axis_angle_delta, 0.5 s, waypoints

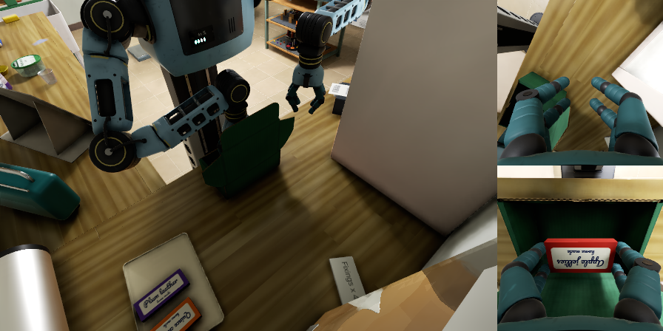R 280 -64 98, 0 0 -100, -1 100 0, 94, tips 19 -54 131, 19 56 131, -19 56 132, -19 -55 132. L 322 158 176, 0 0 -100, 81 58 0, 30, tips 18 23 131, 19 -23 131, -19 -23 131, -19 23 131. Base. Camera 739 -350 656, -54 36 -76, 62 78 -6

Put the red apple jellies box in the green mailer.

right position: -0.1 -0.1 -6.3; gripper: 8.0; thumb: 0.0 0.7 0.1; index: 0.0 -1.3 0.2; middle: 0.0 -1.1 0.2; ring: 0.0 1.1 0.2
left rotation: 0.99 0.11 -0.01 0.1; gripper: 3.0; thumb: 0.0 0.0 0.0; index: 0.0 0.0 0.0; middle: 0.0 0.0 0.0; ring: 0.0 0.0 0.0
base: 0.0 0.0 0.0
